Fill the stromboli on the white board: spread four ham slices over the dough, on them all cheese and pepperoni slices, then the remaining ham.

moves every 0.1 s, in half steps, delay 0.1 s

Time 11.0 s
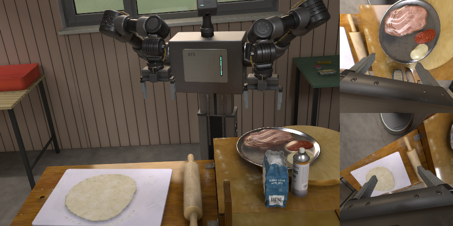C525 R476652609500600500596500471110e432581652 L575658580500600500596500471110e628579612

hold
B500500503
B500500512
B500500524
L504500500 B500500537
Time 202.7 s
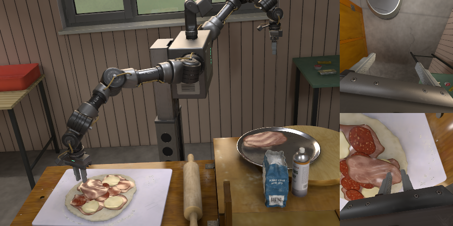C525 R385731588497600502412496547026e426636630 L637669790500600500520500598110e600590840

R609418465526496526500
R638432457528492521500
R655444450519484509500e574430434
R655450451507476497500e559434460
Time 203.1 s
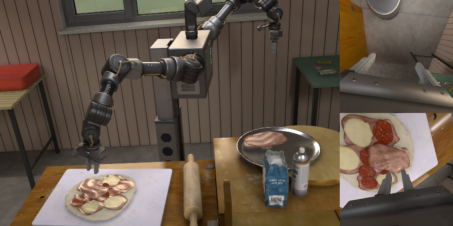C525 R403716582481597516413476543026e435621622 L637669790500600500520500598110e600590840

R655452456498466486500e540440487
R658450459493458479500e528452499
R661452464499450477500e531462491
R666456466505444476500
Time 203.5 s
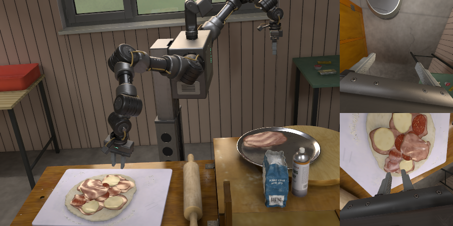C525 R433707573482597514405479524026e444609617 L637669790500600500520500598110e600590840

R667464473512440477500
R670468480514436477500
R668470492512434477500
R672472501508434479500
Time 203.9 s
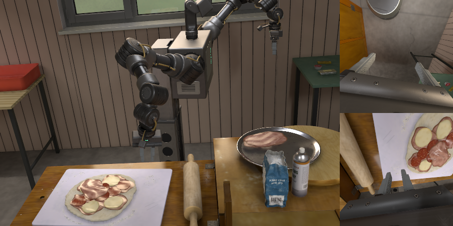C525 R464699568490598515401492485026e454603611 L637669790500600500520500598110e600590840

R674476511502434484500e554494464
R675482517496434486500e552502465
R673488524490438487500
R670492532485442485500
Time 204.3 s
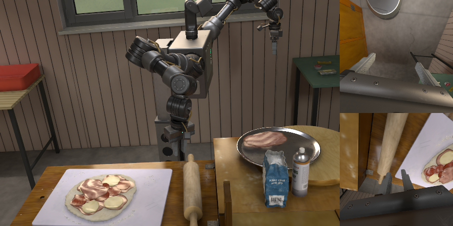C525 R496694569493599514417502445026e465601604 L637669790500600500520500598110e600590840

R668496542483448485500
R664498550486456488500
R665504556492464492500
R664508559498474494500
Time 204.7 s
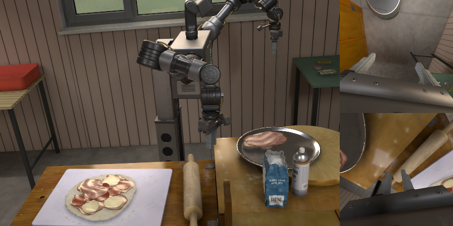C525 R528693577497600502441500419026e476603597 L637669790500600500520500598110e600590840

R650514556500484496500e622504465
R630518549e619486484
R610528545e614486493
R595536540503500497500
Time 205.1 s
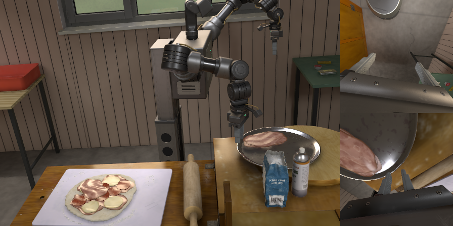C525 R556696587499600500452500412026e499604590 L637669790500600500520500598110e600590840

R575538529
R554532519
R529520507
hold
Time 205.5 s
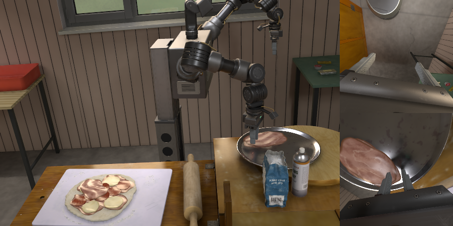C525 R571703593499600502452501412026e516605590 L637669790500600500520500598110e600590840

hold
R498498501
hold
R502502499
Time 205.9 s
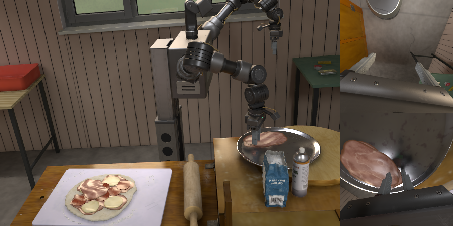C525 R572703594500600502452502412026e517605589 L637669790500600500520500598110e600590840

R506502498500498500500
R509502496
R509502496499496498500
R509504496501496497500
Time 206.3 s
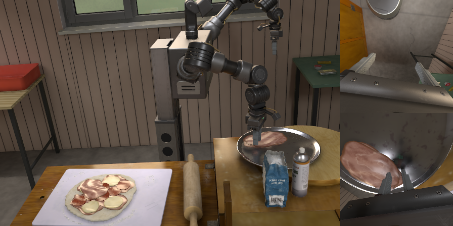C525 R573704593500600502453502412026e518605590 L637669790500600500520500598110e600590840

R509506496501496497500
R511506495500496500500
R511506495500496500500
R510504498500496500500
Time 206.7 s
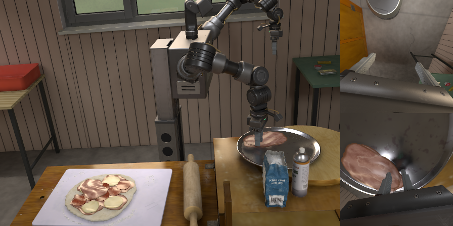C525 R575705593501600502455502411026e519606589 L637669790500600500520500598110e600590840

R506506499
R502508499
R499512498
R500512500
